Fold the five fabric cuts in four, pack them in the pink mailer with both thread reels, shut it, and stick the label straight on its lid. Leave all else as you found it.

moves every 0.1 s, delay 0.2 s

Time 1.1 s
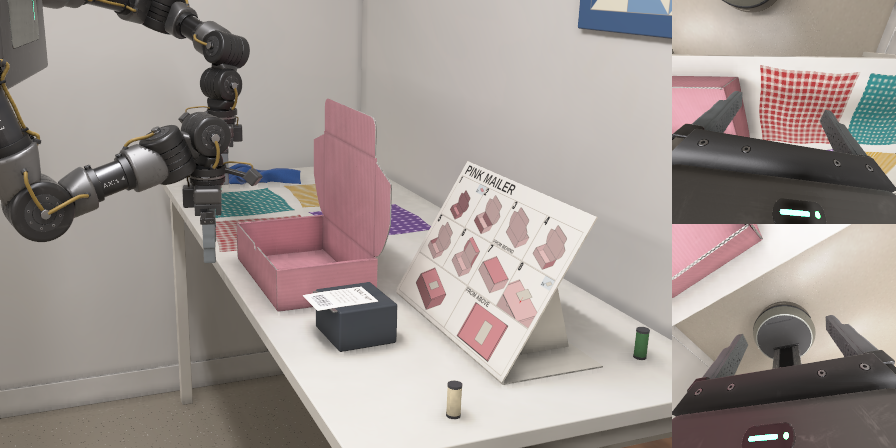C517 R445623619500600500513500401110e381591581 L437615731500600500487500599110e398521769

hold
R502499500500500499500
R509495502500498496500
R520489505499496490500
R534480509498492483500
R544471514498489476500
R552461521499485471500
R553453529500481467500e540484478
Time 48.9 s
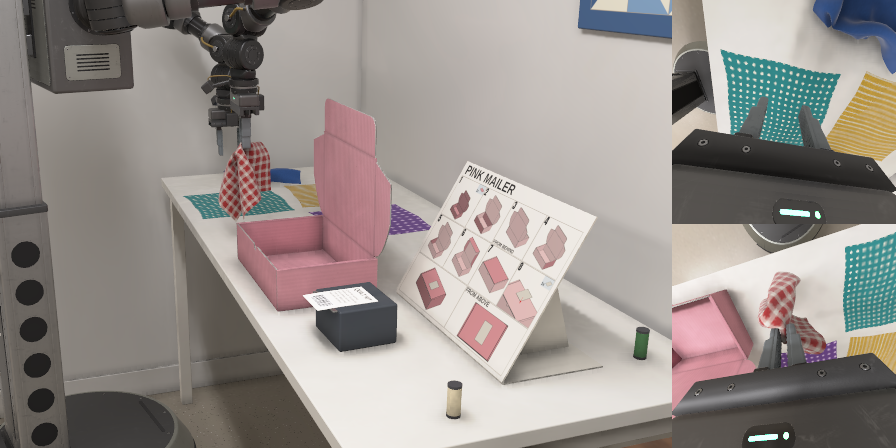C517 R449600746500600500469500595009e483503704 L427625843500600500595500532044e383524870

R499501507
R497502510
R497503513
R496504515
R496505518
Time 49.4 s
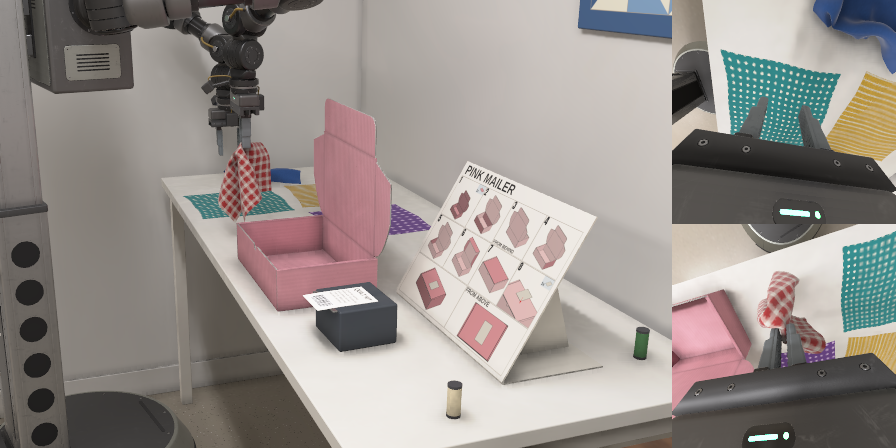C517 R448601749500600500469500595009e482504708 L427625842500600500595500532044e383524870

R496506520
R496508522
R495510523500499500500
R495512522
R496513521
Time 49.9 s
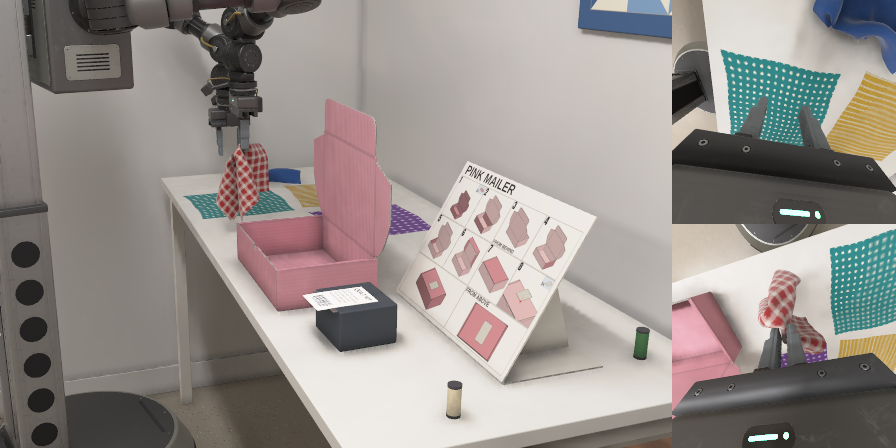C517 R446604759500600499468501595009e480508718 L427625842500600500595500532044e383524870

R496515519
R497516516501500500500
R498516513e496511511
R498517510e496511510 Le500499500
R499518507e496511508
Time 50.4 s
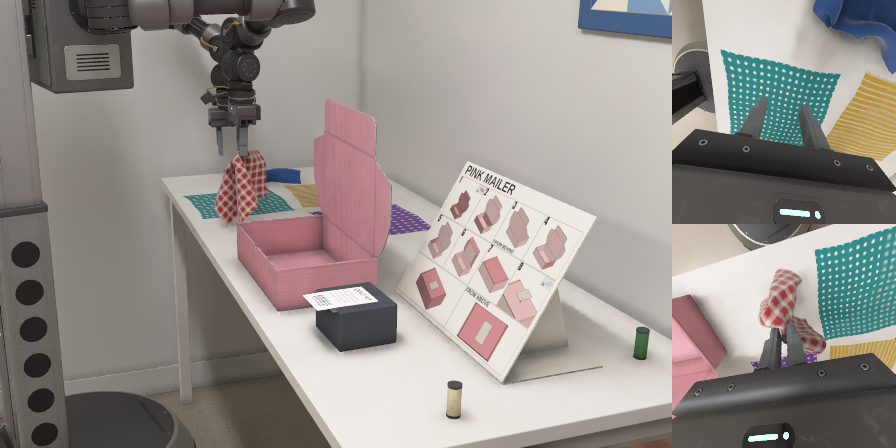C517 R444612768500600500468500595009e477514726 L427625843500600500595500532044e383524870

R499519503e498513504
R500520499502499500500e501518496
R501522496503500501500e504520489
R503523493504500502500e506519483
R503525490505500502500
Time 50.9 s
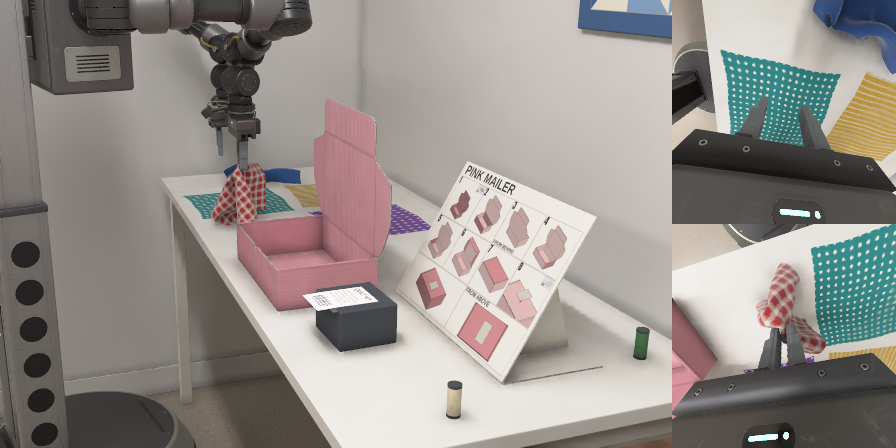C517 R444620770499600501467499595009e476521726 L427625843500600500595500532044e383524870

R504521489507500502500
R503520489507500502500
R504518487508500502500
R504518485509500503500
R505516484509500503500
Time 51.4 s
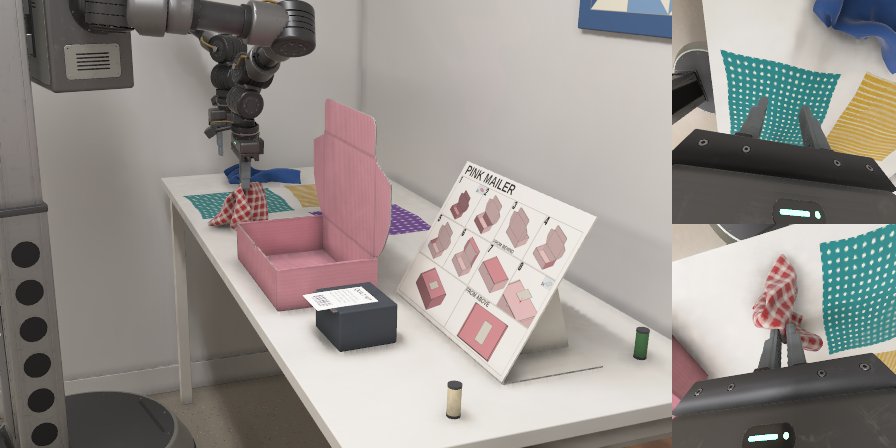C517 R446632765496599511468488594009e480531714 L427625843500600500595500532044e383524870

R505516483509500503500
R505515482509500503500
R505514482509501503500
R505513482508501503500
R505513481508500503500
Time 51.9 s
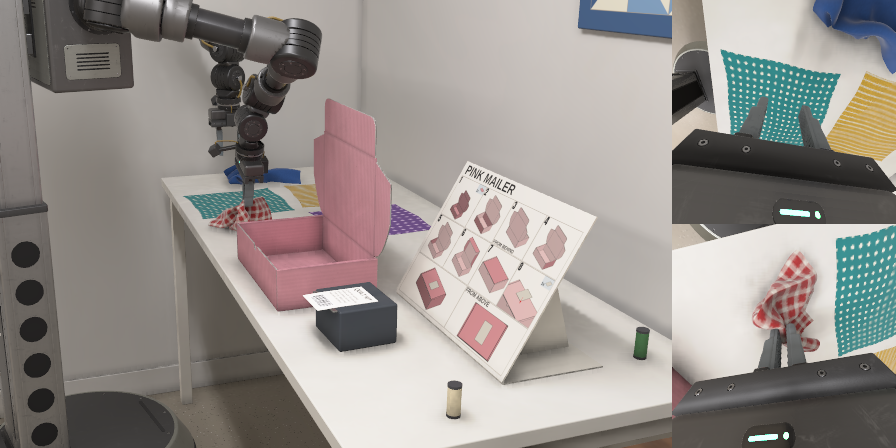C517 R448641756490596527469471591009e482540692 L427625843500600500595500532044e383524870

R506513481507500502500
R506512482506500502500e496507469
R505511483506500502500e496504473
R505509484505500502500e495504475
R504508484504500501500
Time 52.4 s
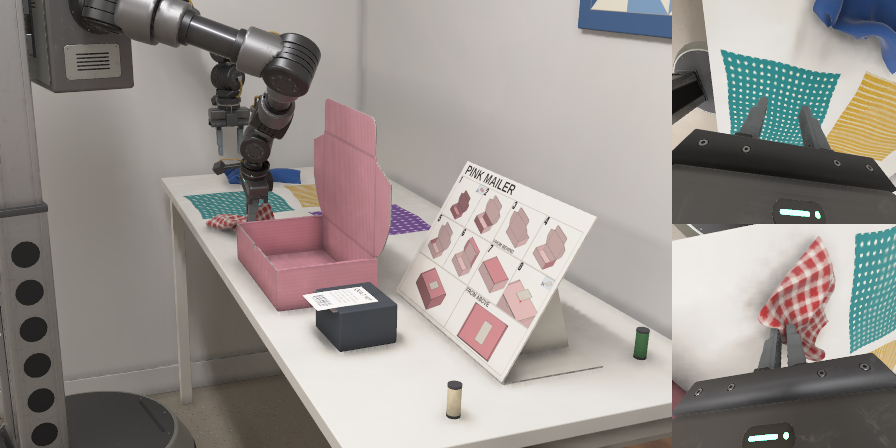C517 R451646748487592537470461587009e480544675 L427625842500600500595500532044e383524870

R504507486504500501500
R503506488503500501500
R503505490502500501500
R502503492502500500500
R502503493
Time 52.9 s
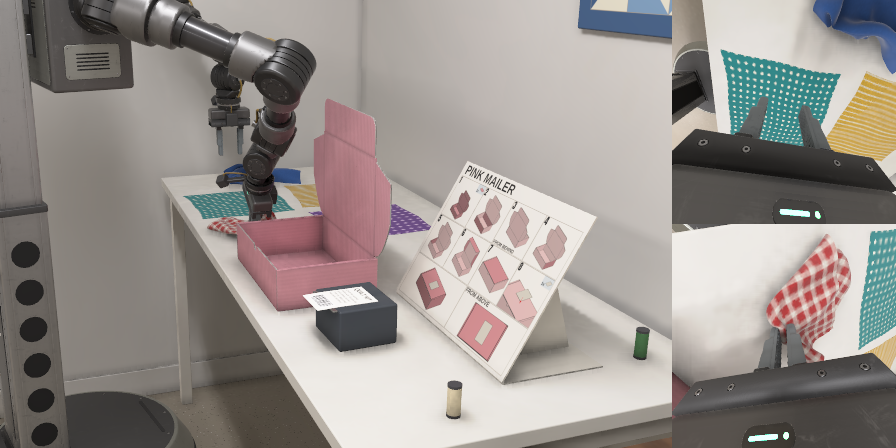C517 R453650740485589543471455584009e477546666 L427625842500600500595500532044e383524870

R501502495501500500500
R501501497
hold
hold
hold
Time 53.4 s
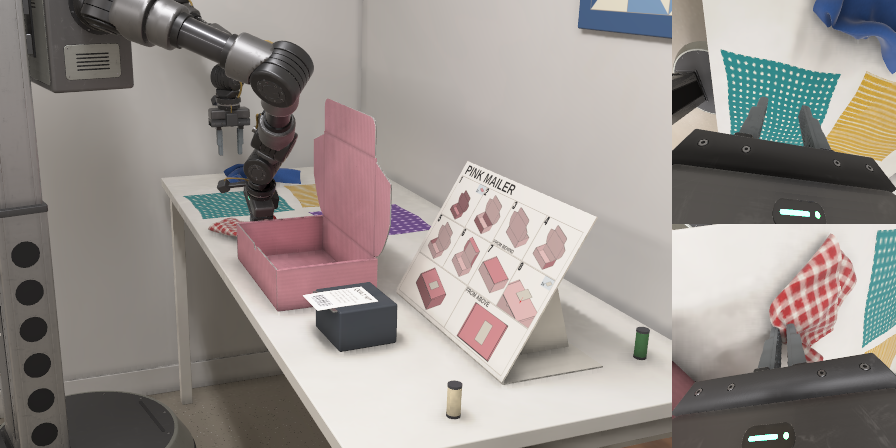C517 R454651738485588544471453584009e476546663 L427625842500600500595500532044e383524870

R500500500500500500529
hold
hold
hold
hold
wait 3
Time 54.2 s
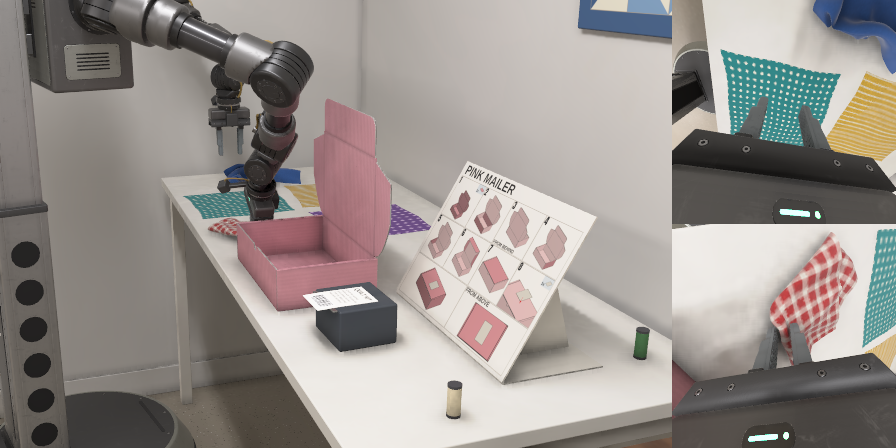C517 R454651738485588544471453584033e476546663 L427625843500600500595500532044e383524870

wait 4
R500497500
R500493499499500500500
R501487498497500499500
R501479497494500498500
R501475498492500497500
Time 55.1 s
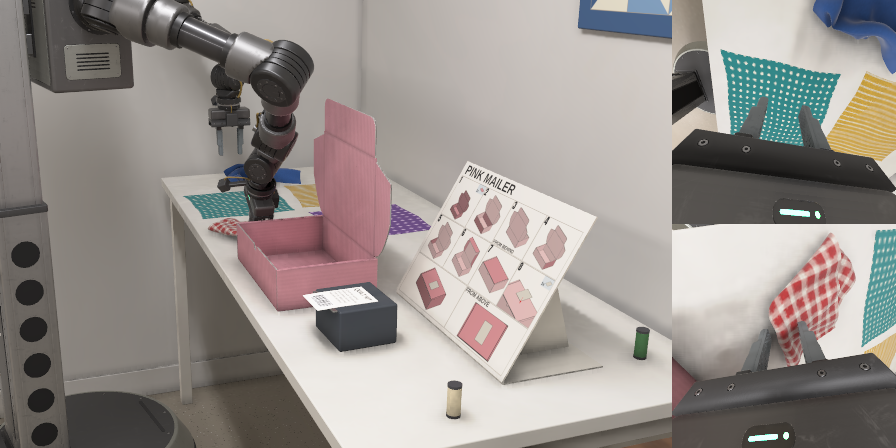C517 R454649738485589543471455584038e477545663 L427625842500600500595500532044e383524870

R500477499491500497500
R499480502490500497500e511480525
R498482505489500496500
R497484510488500496500
R495487513487500496500
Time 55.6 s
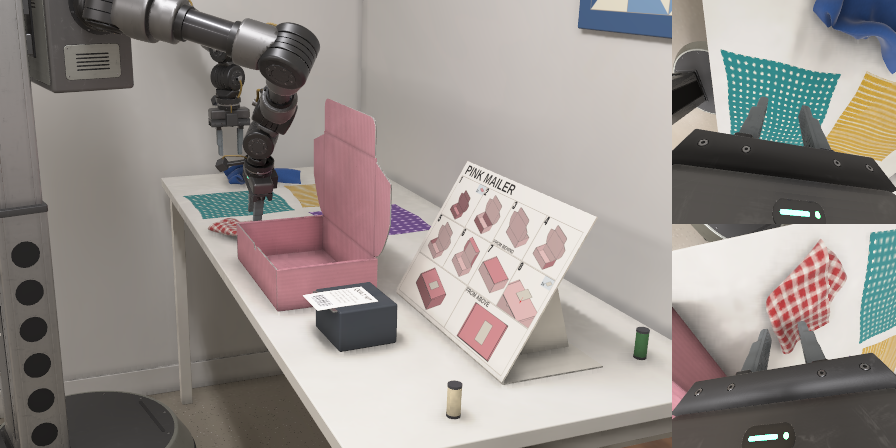C517 R454639737489595531470468590038e482535671 L427625842500600500595500532044e383524870

R494490517487500496500
R493493518488499496500
R494495517490499496500
R496497513492500497500
R497499507
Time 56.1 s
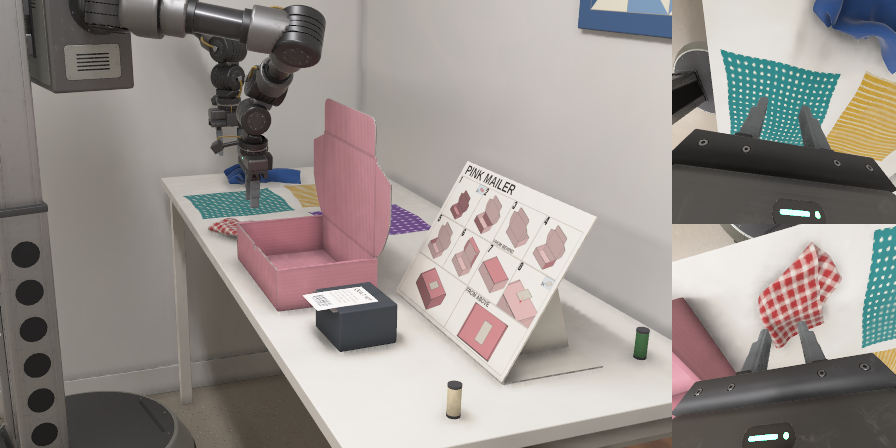C517 R451633745496599511468488594038e483529697 L427625843500600500595500532044e383524870

R498500502498500500500
R500500500
hold
hold
R499504501500500500530
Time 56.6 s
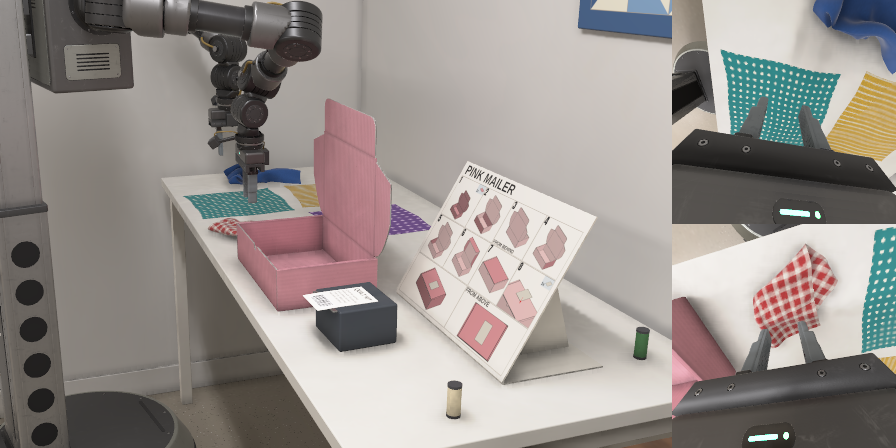C517 R451633747498600505468494594038e483529703 L427625842500600500595500532044e383524870

R498510501
R497518502499500499500
R496524503498500499500
R496527504498500499500
R496527504498500499500e492519515
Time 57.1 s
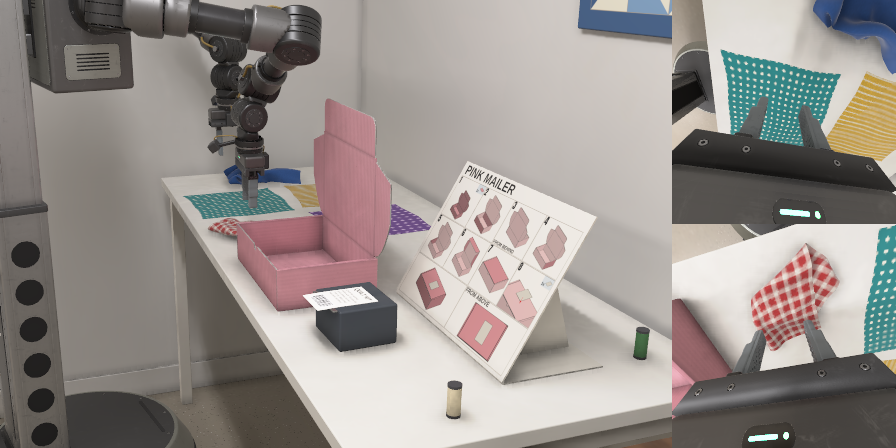C517 R450639748499600504468496594068e481534706 L427625842500600500595500532044e383524870

R495527504498500499500
R495526504498500499500
R496521502
R498514502
R500507501
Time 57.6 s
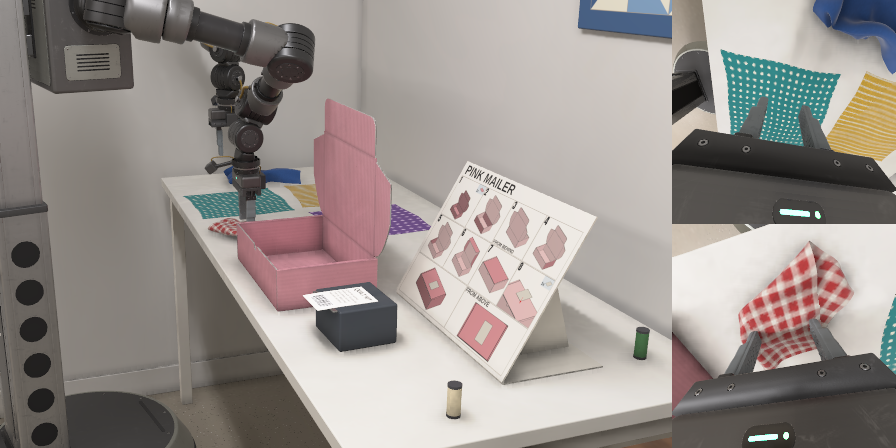C517 R448651750500600500467500595068e477544712 L427625843500600500595500532044e383524870

hold
R499501500
hold
R499501500500500500500
hold
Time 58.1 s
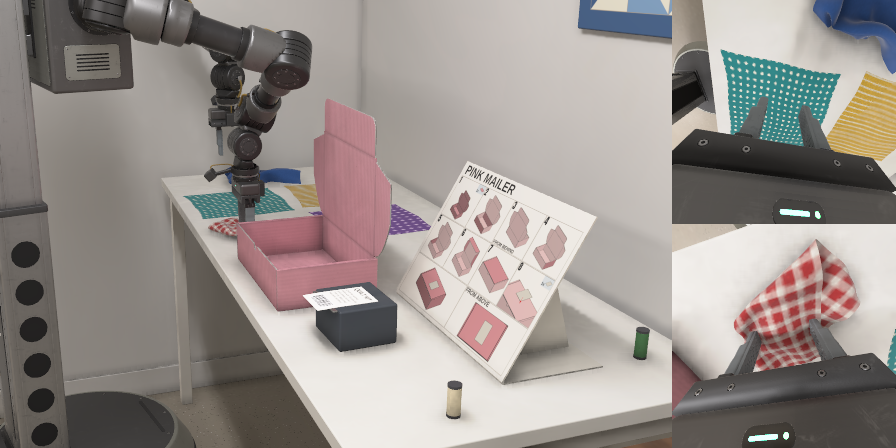C517 R447654750500600500468500595068e477545712 L427625842500600500595500532044e383524870

R500500500
hold
R500501500
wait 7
R500501500500501500500
R500501501500503500500
R501501501500505500500
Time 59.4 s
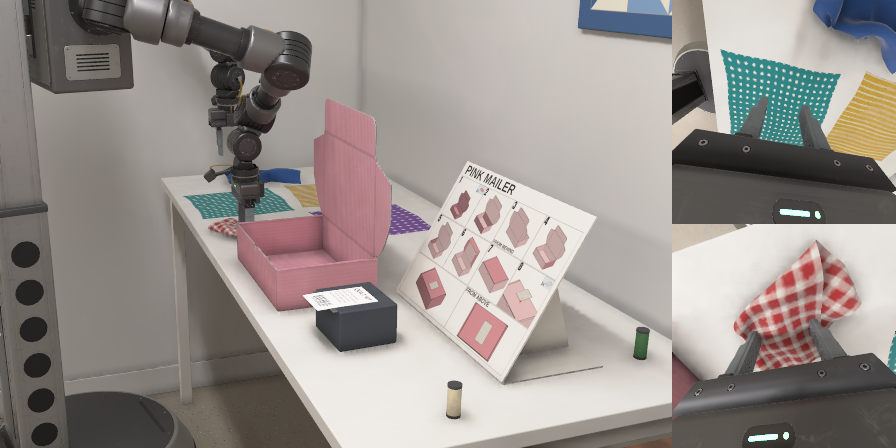C517 R447654751500600500468500595068e476545712 L427625843500600500595500532044e383524870

R501501502500507500500
R501501503500510500500
R501500504500513500500
R502500505500515500500
R502501505500516500500
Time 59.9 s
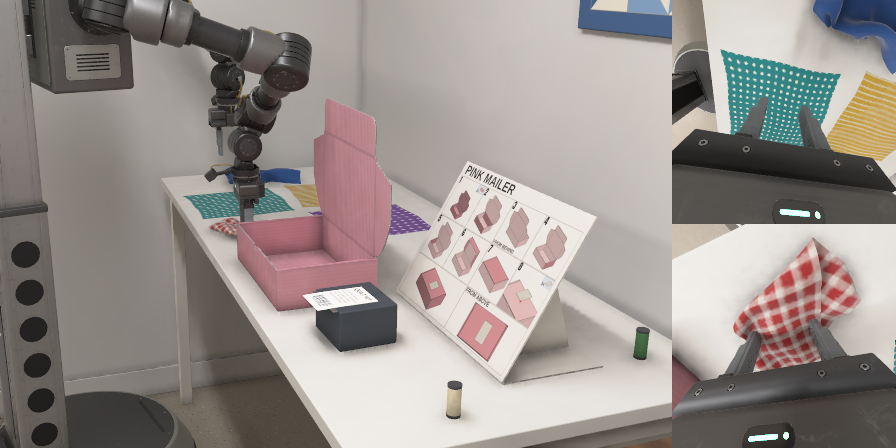C517 R448654752500600500482500598068e476546712 L427625842500600500595500532044e383524870

R502501505500517500500
R502501505500517500500
R502501505500517500500
R502501505500517500500
R502501506500517500500
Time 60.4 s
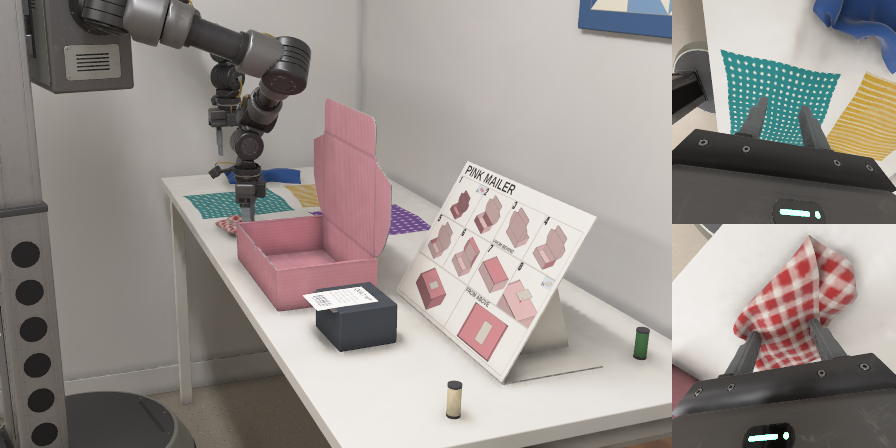C517 R449654754500600500508500600068e475549712 L427625843500600500595500532044e383524870

R502501506500517500500
R502501506500517500500
R502501505500517500500
R502501505500517500500
R502501506500517500500
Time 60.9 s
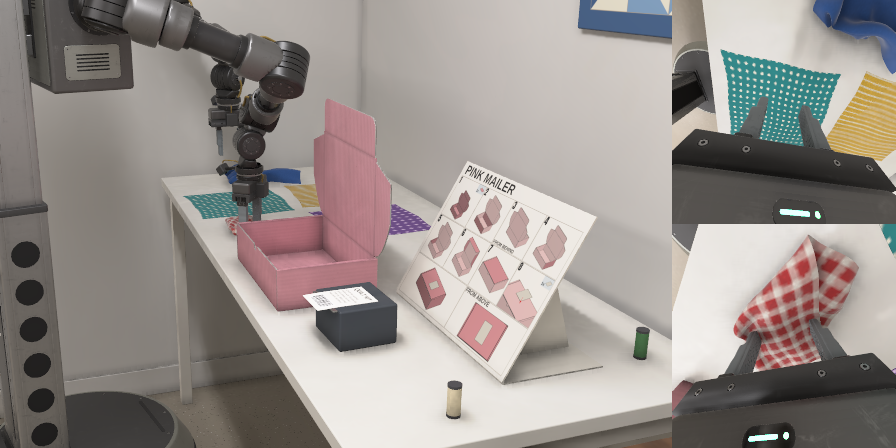C517 R450654757500600500539500592068e474551712 L427625843500600500595500532044e383524870

R502501506500517500500
R501501506500517500500
R501501505500516500500
R501501505500513500500
R502501503500511500500
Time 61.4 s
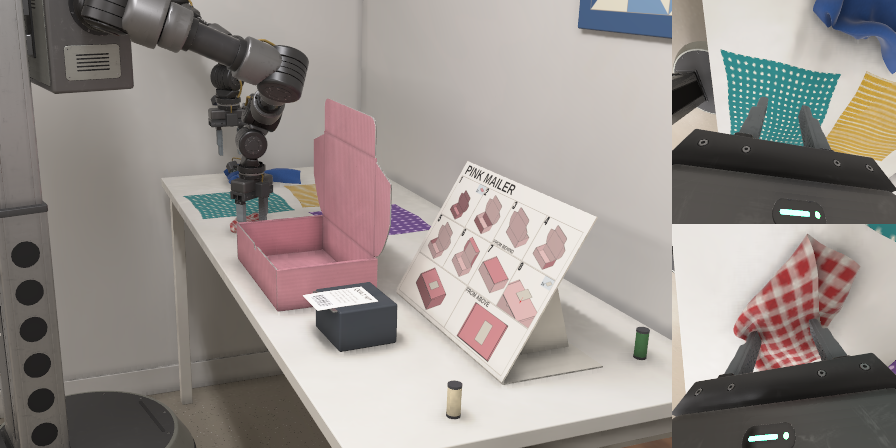C517 R451654759500600500562500578068e473553713 L427625843500600500595500532044e383524870

R501501503500508500500
R501501502500506499500
hold
R500502500500502500500
hold
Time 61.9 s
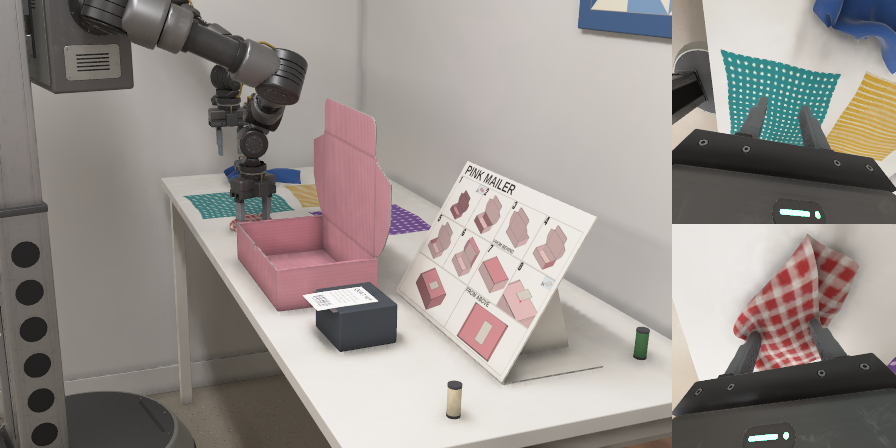C517 R451655761500600500574500567068e473554713 L427625842500600500595500532044e383524870

hold
hold
R500500500500499500500 L500500498500500500495
R500499500 L500500495500499500500
R500496500 L501501491499498500500
R500493499 L501501486499498500496
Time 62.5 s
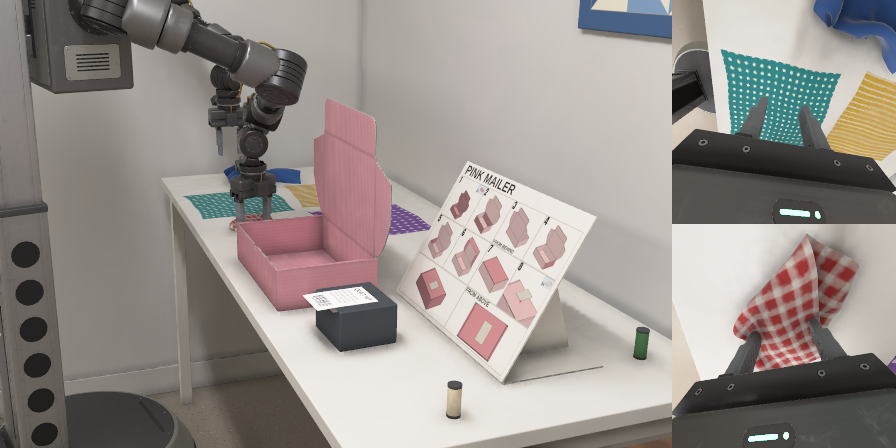C517 R451654761500600500574500567068e473554713 L427625841500600500594500533039e383524870

R499490499 L501501481498498499500
R499488499 L501501477498497499500
R499485499 L502502472498496499500e509504491
R500484498 L502503468498495499500e512505488
R500486497 L503505464497495499500
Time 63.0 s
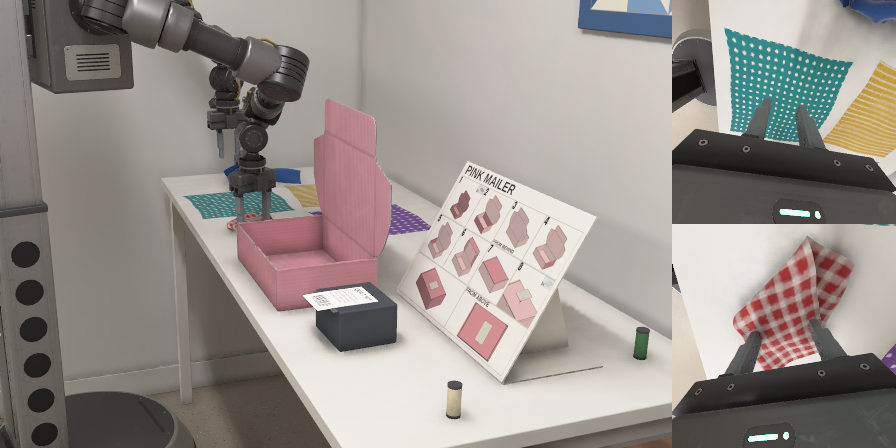C517 R451648761500600500574500567068e474551712 L428626830502600497592499538035e386526867

R500489496 L503505463497494499500
R500492497 L503505463497494499500
R500495497501500500500 L503505464497495499500
R500497496 L503506465498495499500
R500497495501499501500 L504506464498495499500
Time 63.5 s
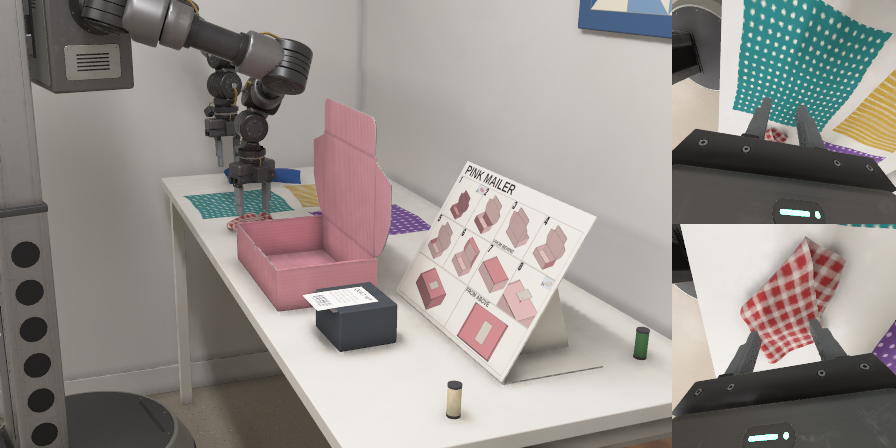C517 R451644759500600500574500567068e476548711 L429628814504600493589500546035e392531860

R500498494501499502500 L504506464498495499500
R500498493502500502500 L505506465498495499500e513510479
R500498492 L504507465498495499500e513509478
R500498491502500502500 L504507465498495499500
R500498491502500502500 L504508464498495499500
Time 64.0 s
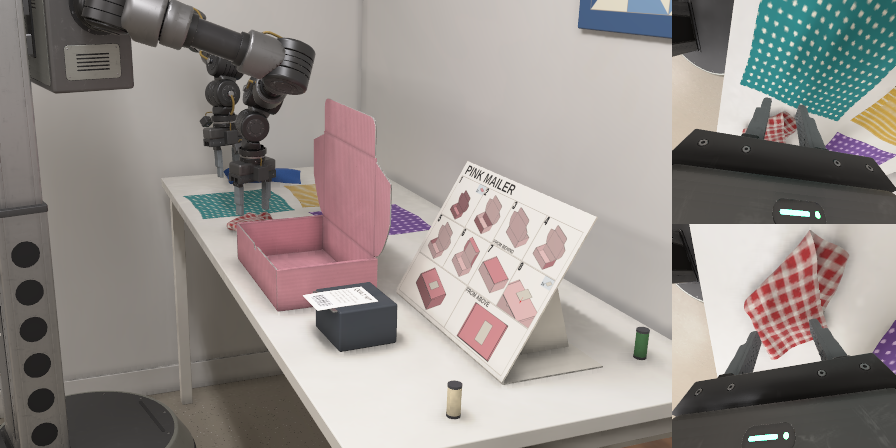C517 R451643756498600503574500567068e477547705 L432632795506599490584500554035e398537850

R501498490503500502500 L505509465498495498500
R501499490503500503500 L505509465498495498500
R501499489503500503500 L505510466499495499500
R501499489503500503500 L505510466499495499500
R501499488503500503500 L505510468499496499500
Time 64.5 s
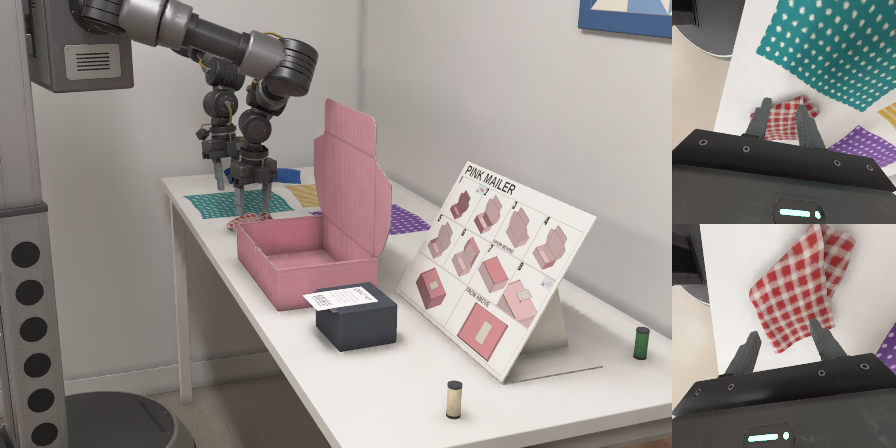C517 R451642751493599508574500567068e479547696 L434636777509599488579500562035e403543838

R501499489503500503500 L504509472499496499500
R500499491503500502500 L503508475499497499500e505507480
R500500493502500502500 L502507480499497499500e504505483
R500500494 L502505485499498499500
R500500496501500501500 L501504491
